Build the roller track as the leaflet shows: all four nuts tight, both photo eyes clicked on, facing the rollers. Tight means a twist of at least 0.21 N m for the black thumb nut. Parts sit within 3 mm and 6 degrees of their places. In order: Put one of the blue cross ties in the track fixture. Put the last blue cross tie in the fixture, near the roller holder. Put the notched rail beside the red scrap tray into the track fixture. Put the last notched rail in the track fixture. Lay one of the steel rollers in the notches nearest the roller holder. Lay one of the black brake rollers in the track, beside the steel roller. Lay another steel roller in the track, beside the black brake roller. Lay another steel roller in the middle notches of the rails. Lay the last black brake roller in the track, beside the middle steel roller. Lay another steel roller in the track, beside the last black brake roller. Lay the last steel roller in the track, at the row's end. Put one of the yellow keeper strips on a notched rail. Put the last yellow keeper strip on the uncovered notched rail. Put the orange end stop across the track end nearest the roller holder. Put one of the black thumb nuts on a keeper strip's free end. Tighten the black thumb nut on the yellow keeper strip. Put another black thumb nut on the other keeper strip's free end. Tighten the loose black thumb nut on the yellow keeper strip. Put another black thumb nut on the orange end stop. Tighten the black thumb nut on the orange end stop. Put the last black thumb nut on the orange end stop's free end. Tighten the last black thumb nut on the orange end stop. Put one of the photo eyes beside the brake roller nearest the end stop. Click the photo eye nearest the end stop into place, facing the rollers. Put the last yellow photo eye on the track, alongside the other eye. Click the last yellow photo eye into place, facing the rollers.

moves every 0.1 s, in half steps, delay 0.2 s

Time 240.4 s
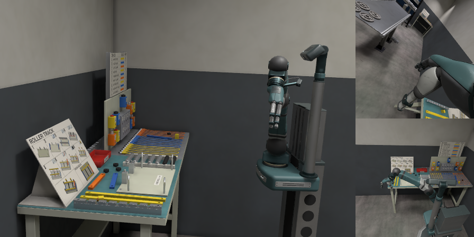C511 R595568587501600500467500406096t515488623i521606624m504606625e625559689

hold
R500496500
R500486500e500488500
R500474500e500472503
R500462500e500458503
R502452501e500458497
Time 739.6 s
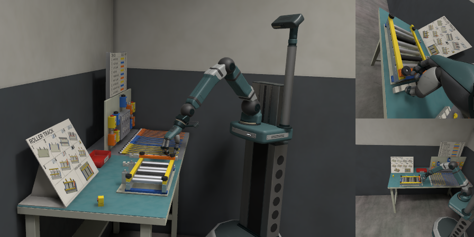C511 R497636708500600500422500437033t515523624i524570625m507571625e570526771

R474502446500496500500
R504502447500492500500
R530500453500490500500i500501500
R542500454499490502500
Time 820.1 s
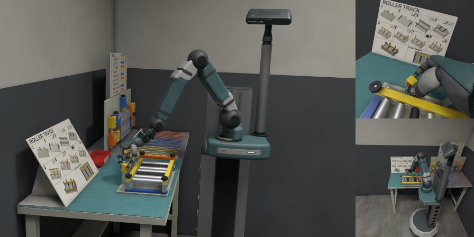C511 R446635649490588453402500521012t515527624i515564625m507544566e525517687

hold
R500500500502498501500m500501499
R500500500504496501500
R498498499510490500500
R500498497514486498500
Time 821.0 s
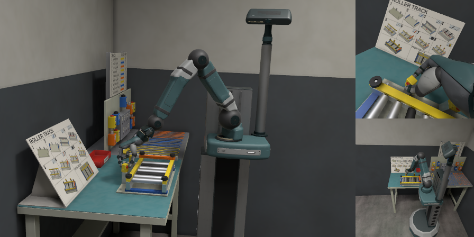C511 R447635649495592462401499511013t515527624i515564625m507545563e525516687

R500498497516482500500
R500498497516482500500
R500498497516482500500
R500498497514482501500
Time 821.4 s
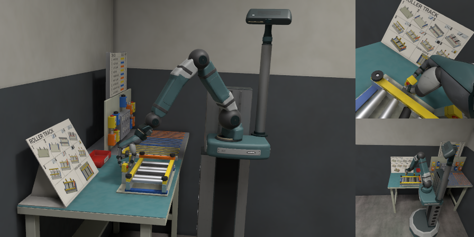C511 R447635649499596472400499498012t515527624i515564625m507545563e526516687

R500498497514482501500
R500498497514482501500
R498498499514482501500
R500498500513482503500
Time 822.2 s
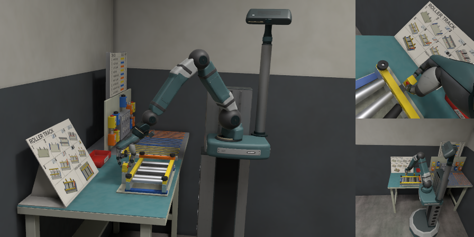C511 R447635648502600492404499473012t516528624i515564625m507545563e526516686

hold
R500500500m500500501
Ri501494498
hold
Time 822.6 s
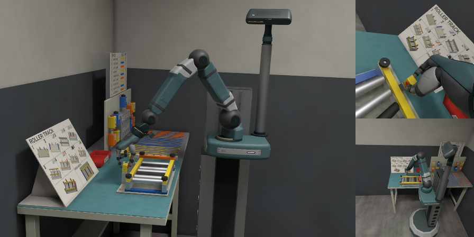C511 R447635648502600496406500467013t516527624i515564626m507545563e526516686

hold
hold
hold
R500502500
R500504500
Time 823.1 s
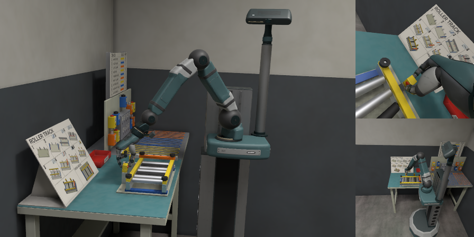C511 R447635648502600496406500467013t516527624i516564625m507545564e526516686

R500508500
R500508500t500507498
R500508500t501509498i501492498
Rt501511497i501490497m500500499
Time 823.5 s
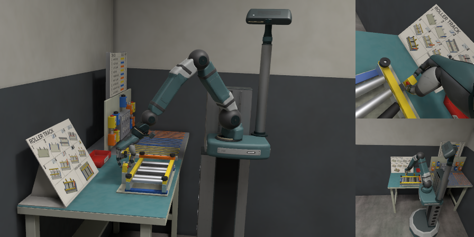C511 R447635648501600496406500467013t515527624i516564625m507545564e526517685

Rt502512497i502489497
Rt502514496i502487496
Rt502515496i502486496
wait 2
R500504500
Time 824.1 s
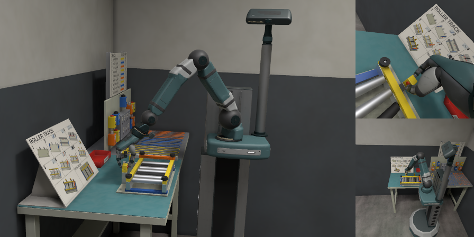C511 R447635648501600496406500467012t515528624i515564625m507545563e525517685

hold
R500500500
R500498500
R500496500
R500496500t501510498i501491498
Rt501506499i501495499
hold
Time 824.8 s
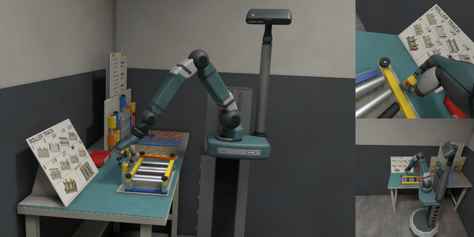C511 R447635648502600496406500467012t515528624i515564625m507545563e526516686

Rm500500501
hold
hold
R500502500
hold
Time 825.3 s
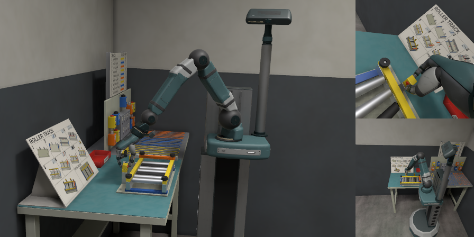C511 R447635648502600496406500467013t515527624i515564625m507545563e526516686

R500506500
R500508500
R500508500
R500508500t501508498i501492498
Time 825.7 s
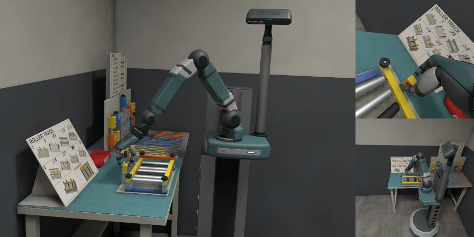C511 R447635648501600496406500467013t515527624i515564625m507545563e526517686

R501508498t501510498i501491498
Rt502511497i502489497
Rt502513497i502488496m500500499
Rt503514496i502486495
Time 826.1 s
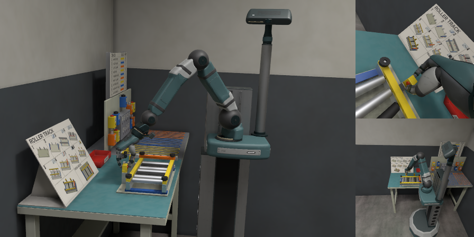C511 R446636649501600496406500467012t514527624i515564625m507545563e525517685

R501506498t503515496
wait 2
R501504498
R501502498
R501500498
R501498498
R501496498
hold
R500496497
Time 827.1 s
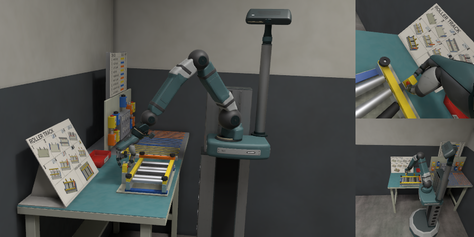C511 R446635649502600496406501467011t515528624i515564625m507545562e525517686

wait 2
Rt501507498i501493498
Rt500501500i500500501
Rt500498500i500502500
R501496498t500496500i500504500
R501498498t501494500i500506499m500499503
Ri500506500m500499506
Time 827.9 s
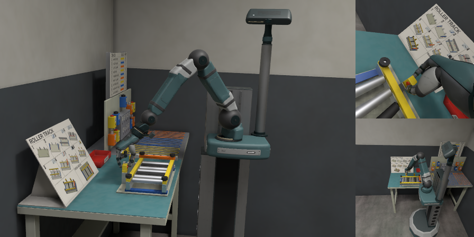C511 R446635648502600496406500467015t514526624i515567625m507545562e526517686

Rm499500507
Rm499500506
Rm500500506
Rm500499503
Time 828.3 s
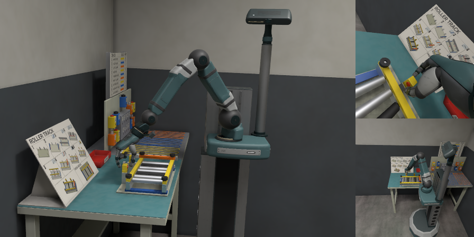C511 R447635648502600496406500467022t515521624i515573625m506544569e526516686

R500496500m500500502
R500488500m500500501
R500476500
R500464500
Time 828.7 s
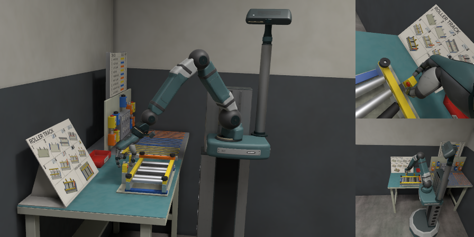C511 R447634648502600496406500467023t515521624i515573625m506543573e526516686

R509452505
R527440511
R549434522
R564432528
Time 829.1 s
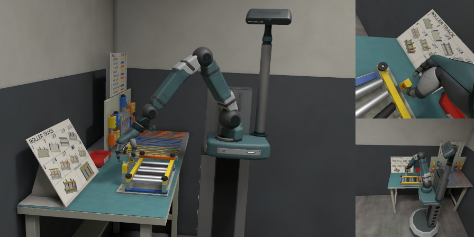C511 R448626649502600496406500467023t515521624i515573625m506543574e530513687

R572434532500500500500
R573436533
R564444528
R548458523
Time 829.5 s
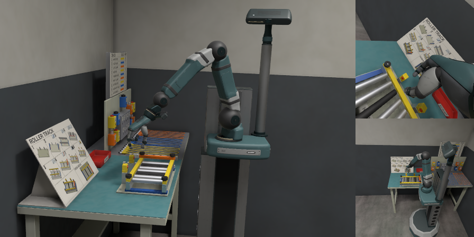C511 R461613655501600496406499467023t515521624i515573625m506543574e547506694

R527476514501500498500
hold
hold
hold
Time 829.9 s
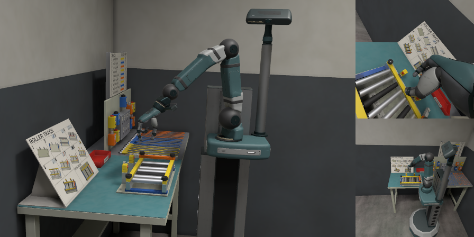C511 R469605659501600496406499467023t515521624i515573625m506543574e562503700

R500500500
hold
hold
hold
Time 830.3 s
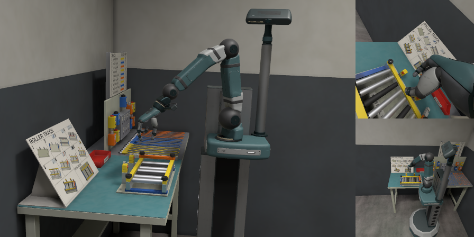C511 R469605659501600497406500467023t515521624i515573625m506543574e562503701

hold
hold
hold
hold
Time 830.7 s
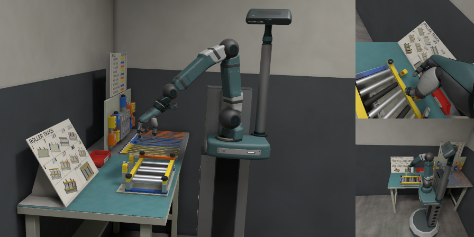C511 R469605659501600497406500467023t515521624i515573625m506543574e562503701

done
